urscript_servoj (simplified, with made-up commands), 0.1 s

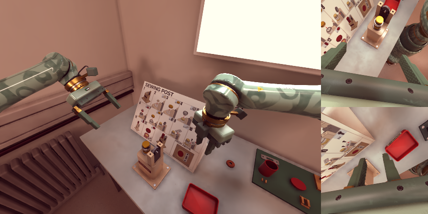R joints 107 39 -94 116 -117 106 -73, 429 -138 192, 0 1 -100, -89 -45 -1, 34. L joints 95 52 -75 86 159 -108 -36, 505 209 261, -19 -62 -76, -96 29 0, 110. Torso joints 292. Base. Camera 172 3 543, 81 3 -59, 3 -100 0
right: servoj([1.8751, 0.6767, -1.6410, 2.0318, -2.0487, 1.8511, -1.2788])
right: rq_move(176)
left: servoj([1.6540, 0.9039, -1.3020, 1.4991, 2.7821, -1.8770, -0.6235])
left: rq_move(0)
set_torso([0.292])
set_base([0.000, 0.000, 0.0000])

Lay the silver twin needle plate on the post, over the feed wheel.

right: servoj([1.8553, 0.8506, -1.6753, 2.1008, -2.0898, 1.8371, -1.2337])
left: servoj([1.6547, 0.9038, -1.3022, 1.5002, 2.7816, -1.8771, -0.6223])
set_base([0.000, 0.000, 0.0004])
